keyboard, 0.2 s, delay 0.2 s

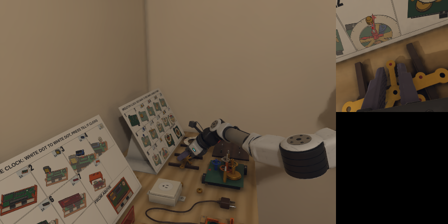R 51 482 916, -65 68 33, 45 0 89, 18. Base. Camera 1305, -1 29 96, 100 2 0

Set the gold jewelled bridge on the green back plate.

> x18
